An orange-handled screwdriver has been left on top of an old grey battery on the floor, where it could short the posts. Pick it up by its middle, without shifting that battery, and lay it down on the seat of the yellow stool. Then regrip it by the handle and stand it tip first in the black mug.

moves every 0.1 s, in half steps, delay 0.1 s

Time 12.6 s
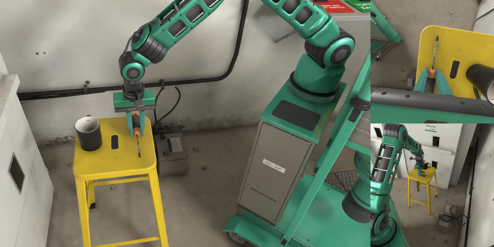C542 R469698449500600501402500482026e545555463

R502504501
hold
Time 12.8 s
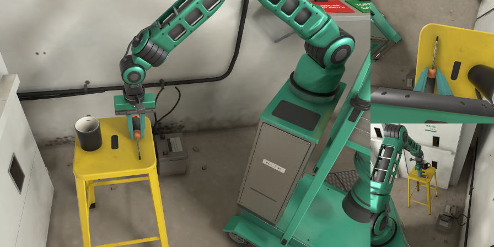C542 R470700449500600501402500482026e544556463

hold
hold
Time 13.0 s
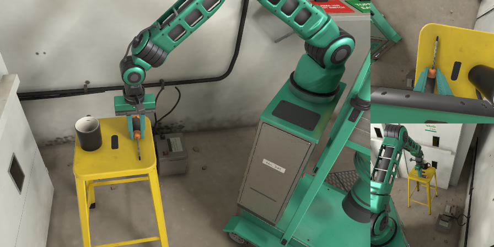C542 R469700449500600501402500482026e544556463

R503498499500502500536
hold
R503498499500500500500
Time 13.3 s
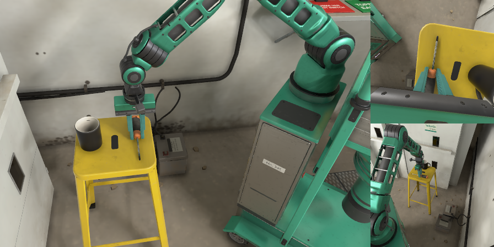C542 R469700449500600501401500483026e544556463

hold
hold
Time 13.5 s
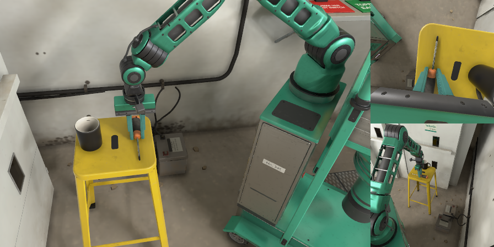C542 R469700449500600501401500483056e544556463

hold
hold
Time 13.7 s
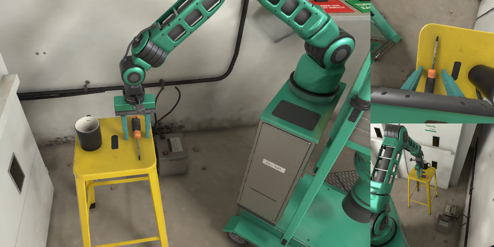C542 R469700449500600501402500483062e544556463

hold
R501484506496500499500
R501472510489500498500
R500472514482500498500
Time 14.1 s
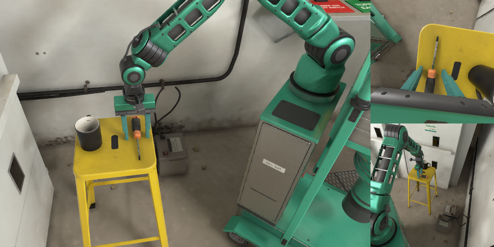C542 R469698450501600499402500483062e545554467

R502480516474500495500
R500484522469500496500
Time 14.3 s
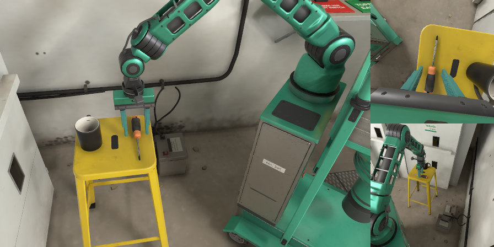C542 R469695451502600492402500483062e544553474

R498488525464500496500
R498492525466500494500
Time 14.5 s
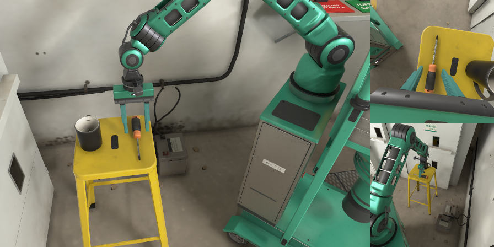C542 R469694454503598480402500483062e542554484

R497496527466500494500
R499500523467500495500
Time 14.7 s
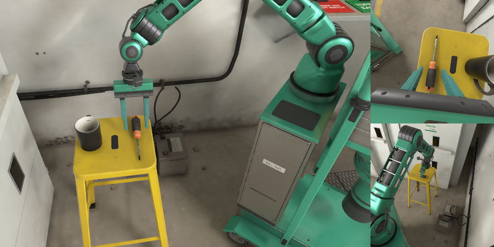C542 R468693456506595469402500483062e540557494

R501504520473500497500
R500512514481500497500
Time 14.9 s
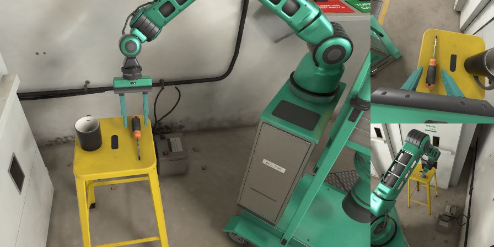C542 R468693459507591458402500483062e539560502

R501518510485500497500
R502520504
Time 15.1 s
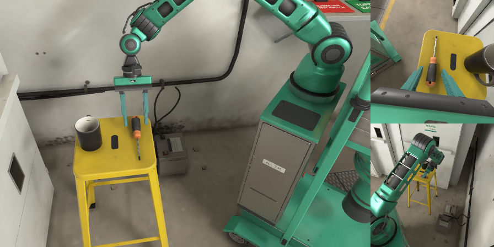C542 R468695460508588453402500483062e537564506

R503514502
R503506495
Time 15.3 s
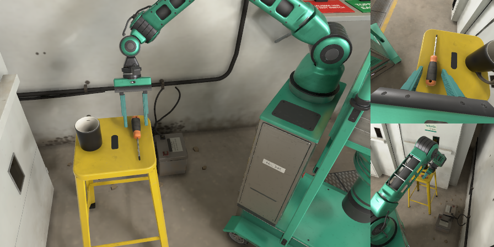C542 R468697461509587451402500483062e537566507

hold
hold
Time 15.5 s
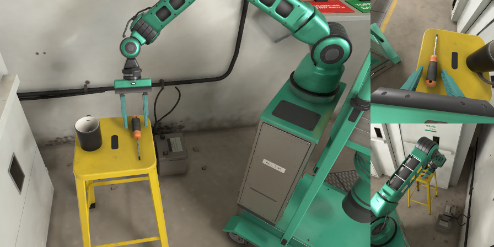C542 R468698460509587451402500483062e536566507

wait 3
R504498501
hold
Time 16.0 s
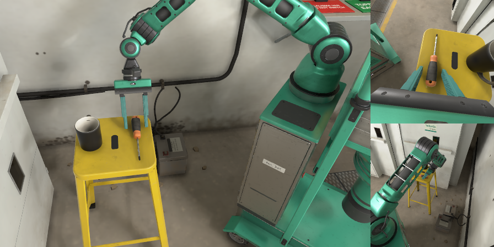C542 R468698460509587451402500483062e536566507

hold
R503498499
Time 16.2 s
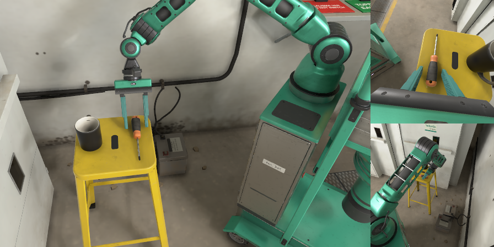C542 R468698460509587451402500483062e537566507

hold
R503498499500500500460
R503498499500500500460
R503498499500500500460
hold
R503498499500500500460
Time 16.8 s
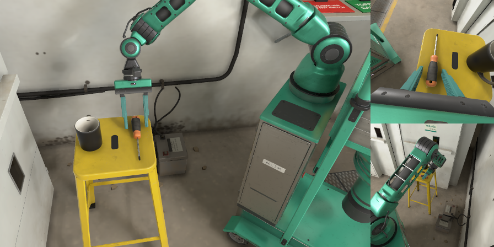C542 R468698460509587451402500483036e536566507

R503498499500500500490
R503498499499500502490
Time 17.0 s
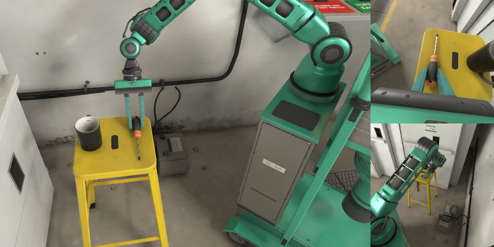C542 R468698460509587451402500483033e536566507

R503498499499500502490
hold
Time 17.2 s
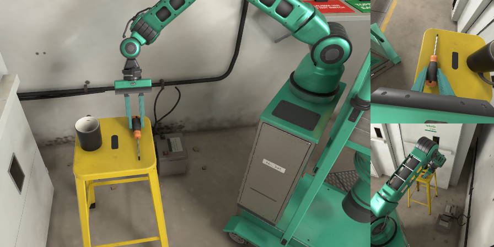C542 R468698460508587451401500483033e537566507

hold
hold
hold
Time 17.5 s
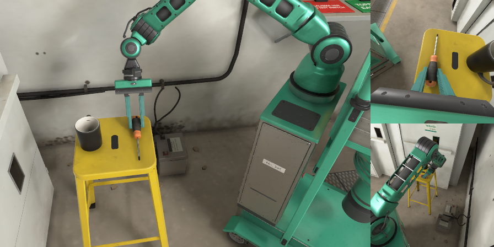C542 R468698460508587451402500483033e537566507

hold
R500480500
R494462501502498501500
R483442503507496504500
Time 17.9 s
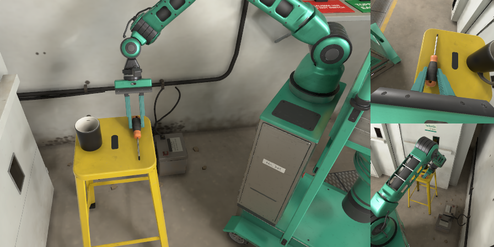C542 R468696461508587451402500483033e538564507

R474434502512492508500
R466422501518486512500
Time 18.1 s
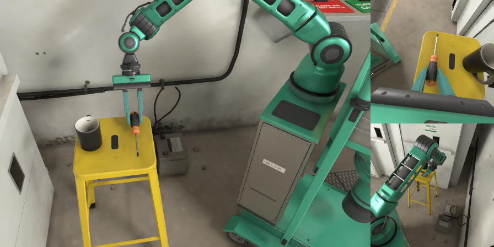C542 R465690461508588454402498481033e540560504

R457418500524482514500
R453416495526480515500
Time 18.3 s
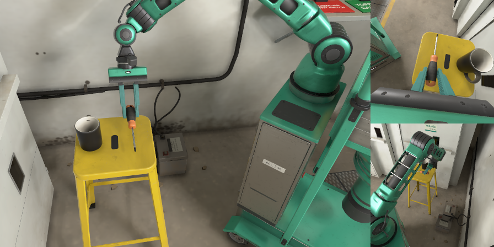C542 R461682461506592460403495475033e542555498

R451420494525478517500
R453428495525478517500
